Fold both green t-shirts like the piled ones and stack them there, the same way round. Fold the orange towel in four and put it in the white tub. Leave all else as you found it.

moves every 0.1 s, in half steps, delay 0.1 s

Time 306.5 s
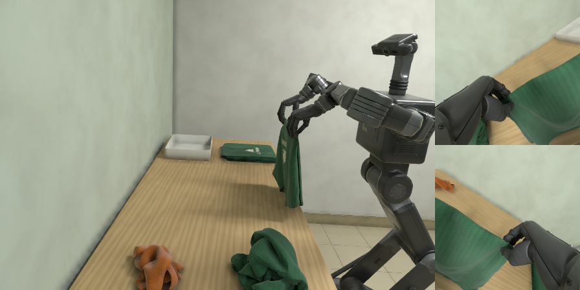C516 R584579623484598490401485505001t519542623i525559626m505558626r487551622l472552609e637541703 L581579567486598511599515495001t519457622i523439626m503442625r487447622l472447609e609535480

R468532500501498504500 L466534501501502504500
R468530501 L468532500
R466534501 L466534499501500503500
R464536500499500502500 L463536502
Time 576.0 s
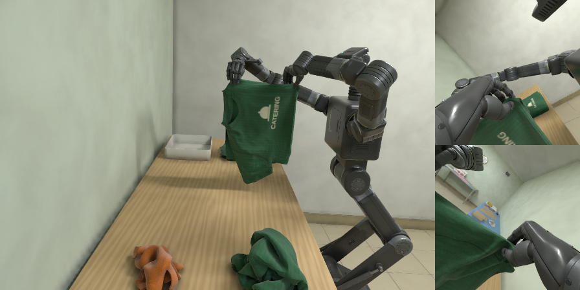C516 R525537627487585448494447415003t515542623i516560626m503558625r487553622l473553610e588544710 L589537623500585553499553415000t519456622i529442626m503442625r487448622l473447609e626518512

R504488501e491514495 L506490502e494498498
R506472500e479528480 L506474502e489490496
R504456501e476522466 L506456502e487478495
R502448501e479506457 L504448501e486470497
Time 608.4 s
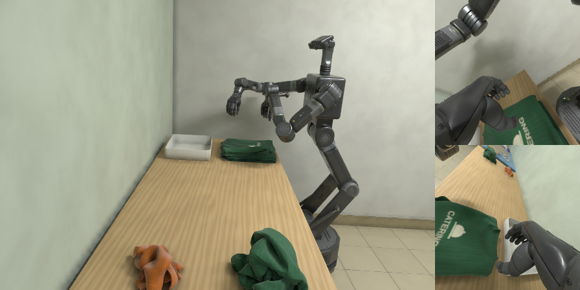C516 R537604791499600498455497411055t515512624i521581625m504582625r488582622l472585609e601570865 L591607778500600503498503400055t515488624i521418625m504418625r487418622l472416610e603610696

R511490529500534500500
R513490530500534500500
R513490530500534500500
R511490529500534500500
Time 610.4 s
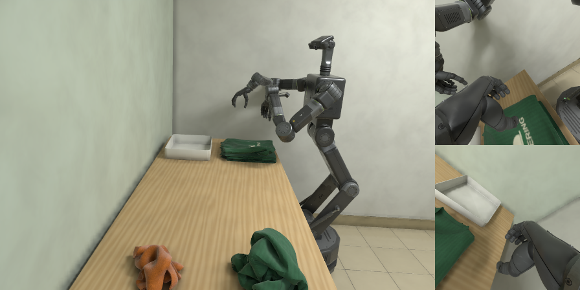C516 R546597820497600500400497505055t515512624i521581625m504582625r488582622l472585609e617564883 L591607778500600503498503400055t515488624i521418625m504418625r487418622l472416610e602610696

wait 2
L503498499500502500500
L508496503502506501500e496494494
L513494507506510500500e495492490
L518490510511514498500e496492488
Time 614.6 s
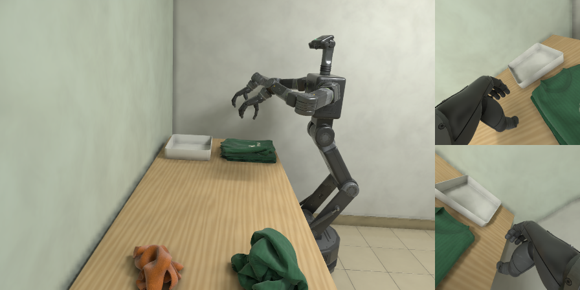C516 R546597820497600500400497505055t515512624i521581625m504582625r488582622l472585609e617563883 L551594718492600505599508494055t515488624i521418625m504418625r487417622l472416610e611560642

L514498486494498494500
L506498494
hold
hold
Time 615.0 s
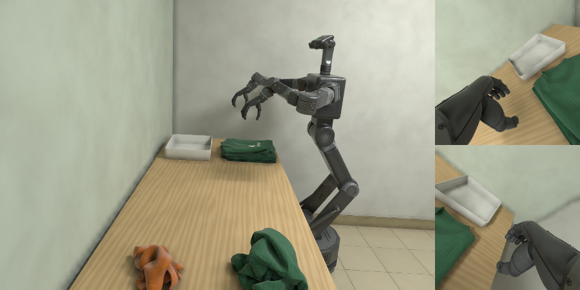C516 R546597820497600500400497505055t515512624i521581625m504582625r488582622l472585609e617563883 L554595714497600500600503495055t515488624i521418625m504418625r487417622l472416610e612559641

hold
hold
hold
L504496501
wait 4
B500503500
B500507500
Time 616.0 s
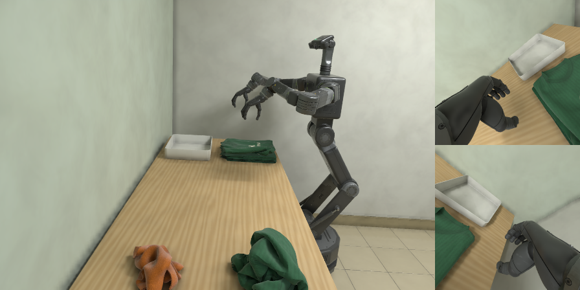C516 R546597820497600500400497505055t515512624i521581625m504582625r488582622l472585609e617563883 L554594714497600500600503495055t515488624i521418625m504418625r487417622l472416610e612559641

B499511500
B499515500
B499520500
B499524500
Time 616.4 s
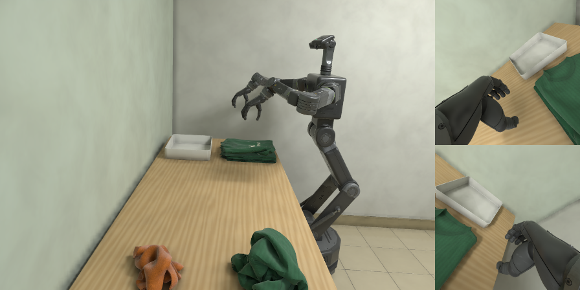C516 R546597816497600500400497505055t515512624i521581625m504582625r488582622l472585609e617563879 L554594710497600500600503495055t515488624i521418625m504418625r487417622l472416610e612559636

B498527499
B498530499
B498534500
B498537500
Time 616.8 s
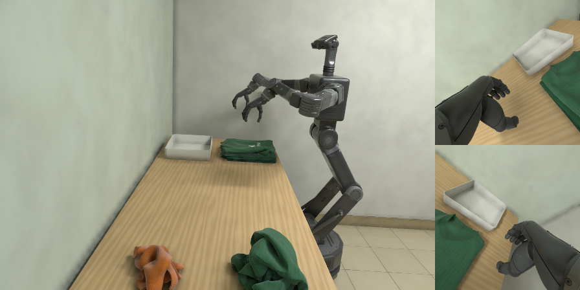C516 R546597804497600500400497505055t515512624i521581625m504582625r488582622l472585609e618563867 L554594699497600500600503495055t515488624i521418625m504418625r487417622l472416610e612559625

B498540500
B498544499
B498548499
B497550499
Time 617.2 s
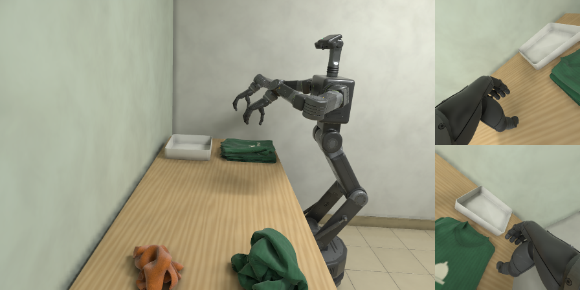C516 R546597787497600500400497505055t515512624i521581625m504582625r488582622l472585609e618563849 L555594681497600500600503495055t515488624i521418625m504418625r487417622l472416610e612559607

B497552500
B497554500
B497557500
B496560499
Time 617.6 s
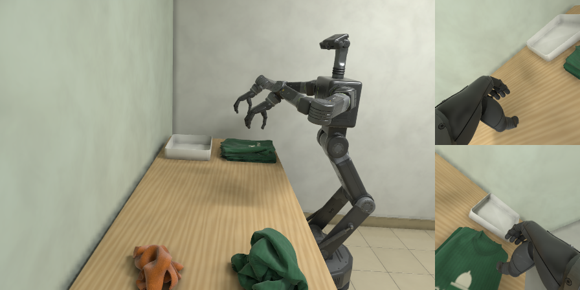C516 R547597764497600500400497505055t515512624i521581625m504582625r488582622l472585609e618563826 L555594658497600500600503495055t515488624i521418625m504418625r487417622l472416610e612559584

B496561499
B497563499
B497565500
B496566500
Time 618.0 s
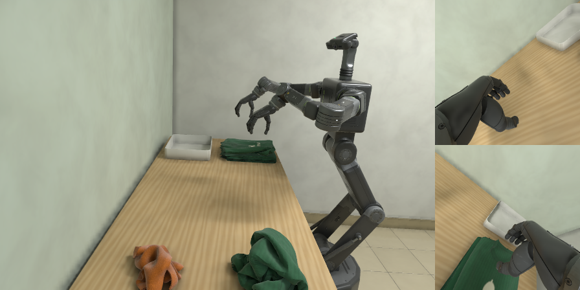C516 R547597740497600500400497505055t515512624i521581625m504582625r488582622l472585609e619563799 L555594635497600500600503495055t515488624i521418625m504418625r487417622l472416610e612559557

B496567499
B497567499
B496568499
B496568499
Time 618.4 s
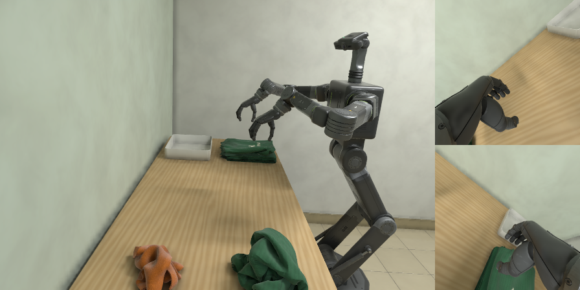C516 R547597707497600500400497505055t515512624i521581625m504582625r488582622l472585609e619563770 L555594602497600500600503494055t515488624i521418625m504418625r487417622l472416610e612559528

B496569499
B496568500
B496568500
B497567499
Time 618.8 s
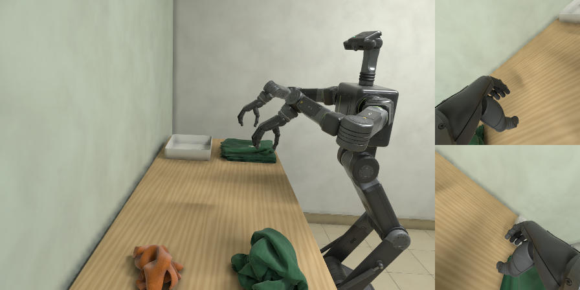C516 R548597677497600500400497506055t515512624i521581625m504582625r488582622l472585609e620563740 L555595571497600500600503494055t515488624i521418625m504418625r487417622l472416610e612559498

B497566499
B496566499
B496563499
B497562500
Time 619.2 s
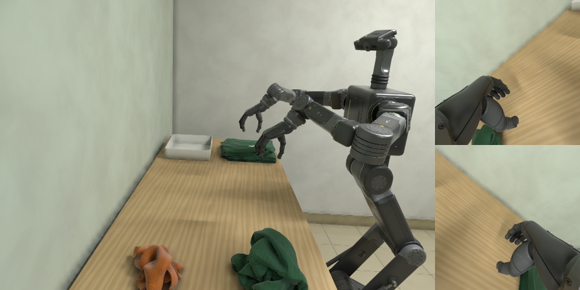C516 R548597648497600500400497506055t515512624i521581625m504582625r488582622l472585609e620563710 L555595542497600500600503494055t515488624i521418625m504418625r487417622l472416610e612559468

B497560500
B497558499
B497556499
B497554500
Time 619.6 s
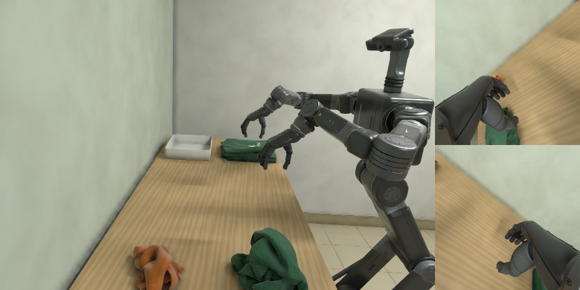C516 R548597621497600501400497506055t515512624i521581625m504582625r488582622l472585609e620563684 L555595515497600500600503494055t515488624i521418625m504418625r487417622l472416610e611559442

B497551500
B497548499
B497545499
B498542500
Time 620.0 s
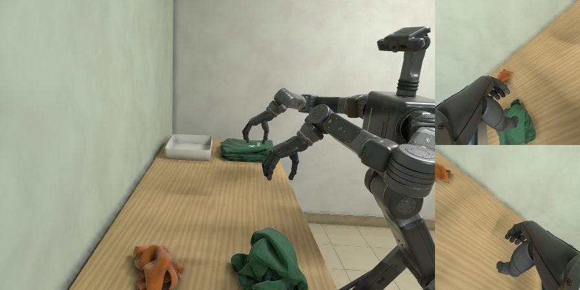C516 R548597601497600501400497506055t515512624i521581625m504582625r488582622l472585609e620563661 L555595495497600500600503494055t515488624i521418625m504418625r487417622l472416610e611559419

B498540500
B498536499
B498532499
B499528500
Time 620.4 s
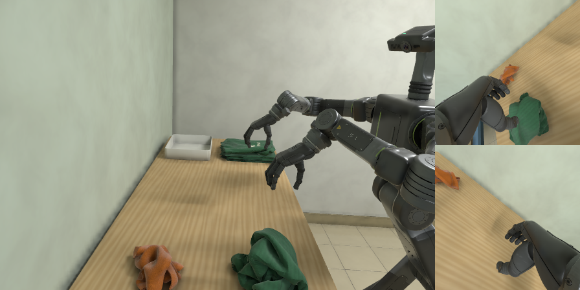C516 R548597581497600501400497506055t515512624i521581625m504582625r488582622l472585609e620563643 L554595475497600500600503494055t515488624i521418625m504418625r487417622l472416610e611559401

B499525500
B499521500
B499517500
B499513500
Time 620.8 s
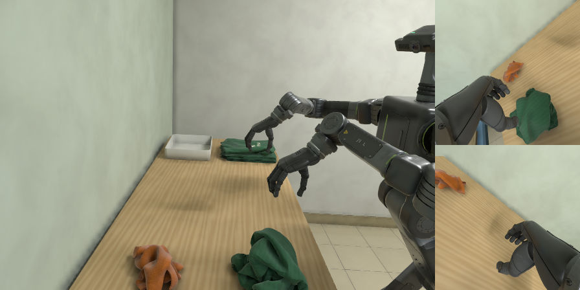C516 R548597570497600501400497506055t515512624i521581625m504582625r488582622l472585609e620563632 L554595464497600500600503494055t515488624i521418625m504418625r487417622l472416610e610559390

B499509500
hold
hold
hold
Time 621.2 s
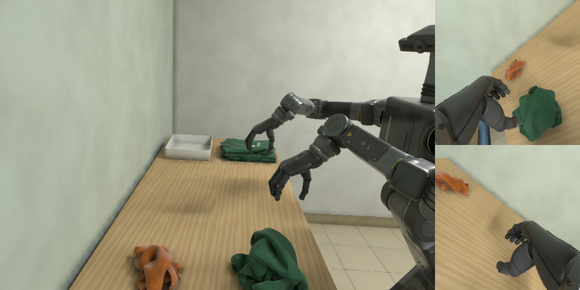C516 R548597566497600501400497506055t515512624i521581625m504582625r488582622l472585609e620563628 L554595460497600500600503494055t515488624i521418625m504418625r487417622l472416610e611559386

hold
hold
hold
L504536495500492500500t500502500i500498500m500498500r500499500l500499500
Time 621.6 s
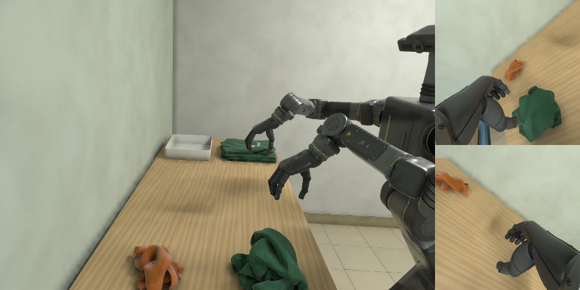C516 R548597567497600500400497506055t515512624i521581625m504582625r488582622l472585609e620563628 L554594461497600500600503494055t515488624i521418625m504418625r487417622l472416610e611559386

L506572496500486500500m500497500r500498500l500498500
L507590498500484500500t500503500i500497500r500497500l500497500
L508590496500482500500m500498500
L506588496500482500500t500503500i500497500m500498500r500497500l501498500
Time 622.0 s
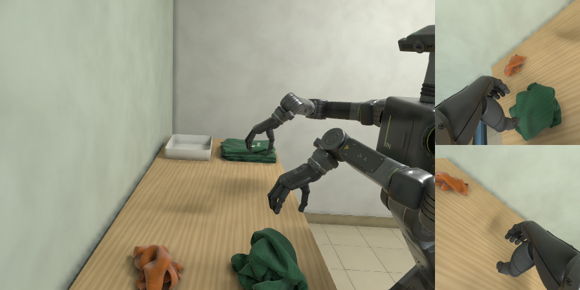C516 R548597566497600500400497506055t515512624i521581625m504582625r488582622l472585609e620563628 L555604460498600500600502500058t515490624i521417625m504416625r487416622l472414610e611564387

L506584496502484501500i500498500m500498500e501534509
L505568498
L504548499499496502500
L502538501
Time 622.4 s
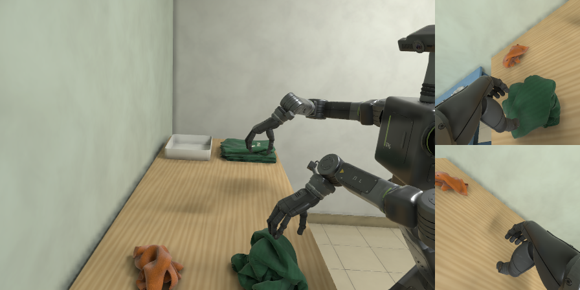C516 R548597566497600500400497506055t515512624i521581625m504582625r488582622l472585609e620563628 L556624459498600500599502512064t515493624i521414625m504414625r487413622l473411609e611572388

L502534501
L503536499
L503534499
L502520501
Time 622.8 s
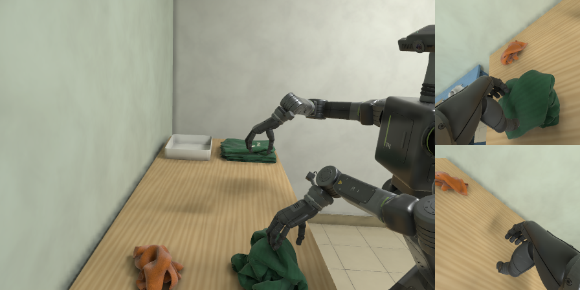C516 R548597566497600500400497506055t515512624i521581625m504582625r488582622l472585609e620563628 L556633459497600499599503513064t515493624i521414625m504414625r487413622l473411609e612575389

hold
L503498499
Lt500497500i500503500m500503500r500502500l500501500
Lt500494500m500501500r500506500l500506500
Lt500498500i500502500m500502500r500502500l499500500
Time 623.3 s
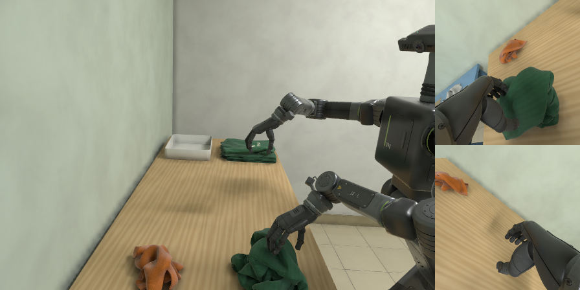C516 R548597566497600500400497506055t515512624i521581625m504582625r488582622l472585609e620563628 L556636459497600500599503513062t515492624i521415625m504415625r487414622l473412610e612577389

Lt500494500i500503500m500502500r500505500l500503499
L502498501t500499500m500503500r500502500
Lt500497500i500502500m500501500r500505500l500506500
Lt500491499i500505500m500503500r500504500l500505500
Lt500498500i500503500m500504500r500502500l500502500
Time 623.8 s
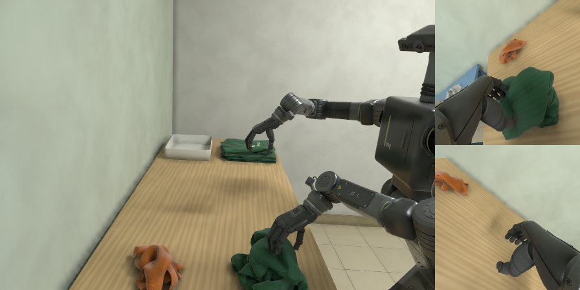C516 R548597566497600500400497506055t515512624i521581625m504582625r488582622l472585609e620563628 L556636459497600500599503513054t515487624i521418625m504418625r487419622l473417609e612577389

Lt500491499i500506499r500503500l500503500
Lt500503500i500501500r500499500l500499500
Lt500500501i500502500m500502500r500502500l500502500
Lt500500501m500501500r500505500l500505500
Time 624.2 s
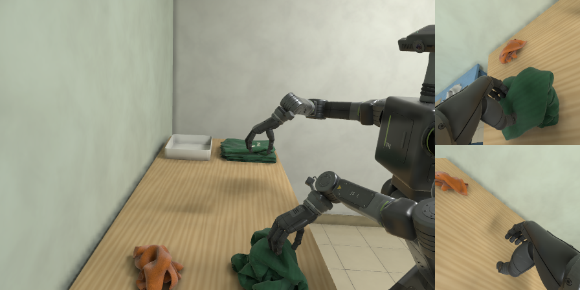C516 R548597566497600500400497506055t515512624i521581625m504582625r488582622l472585609e620563628 L556636459497600500599503513044t515481624i521423625m504421625r487422622l473421609e612577389

Lt500491499i500504500m500502500l500505500
Lt500497500m500505500r500503500l500502500
Lt501491498i500505499m500504499r500503500l500502500
Lt500503500i500501500m500502500r500499500l500499500
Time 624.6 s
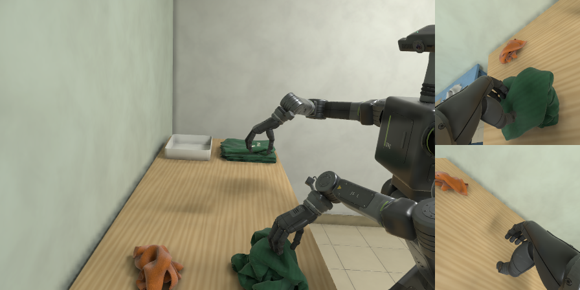C516 R548597566497600500400497506055t515512624i521581625m504582625r488582622l472585609e620563628 L556636459497600500599503513037t515477624i521426625m504424625r487427622l473425609e612577389

Lt500498500i500501500r500503500l500503500
Lt500492499i500505500m500502500r500503500l500504500
Lt500500501i500502500m500504500r500502500l500502500
Lt500494499i500504500r500503500l500503500
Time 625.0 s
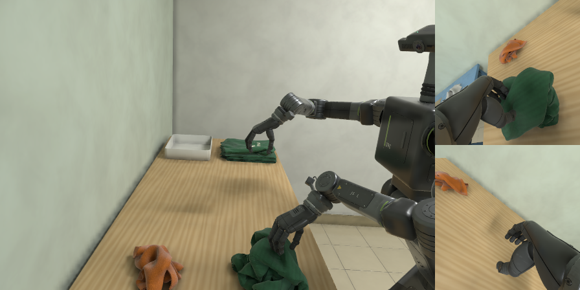C516 R548597566497600500400497506055t515512624i521581625m504582625r488582622l472585609e620563628 L556636459497600500599503513029t515472624i521430625m504427625r488430622l472428609e612577389

Lt500503501i500500501m500501500
Lt500501500i500499500r500503500l500503500
Lt500494499i500503500m500502500r500503500l500503500
Lt500501500i500502500m500502500r500500499l500499500
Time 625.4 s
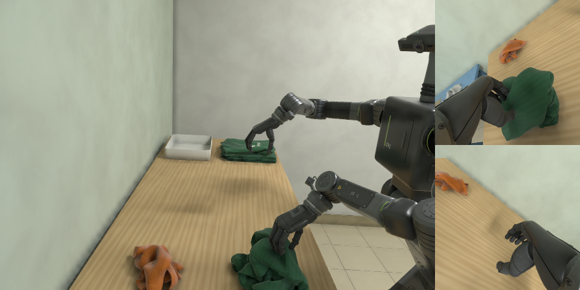C516 R548597566497600500400497506055t515512624i521581625m504582625r488582622l472585609e620563628 L556636459497600500599503513028t515473624i521430625m504429625r488433622l472431609e612577389

Lt500498500i500502500m500501500r500502500l500502500
Lt501489497i500507498m500503499r500503500l500503500
Lt500500501i500502500m500504500r500501500l500502500
Lt500495499i500504499m500502500r500503500l500503500
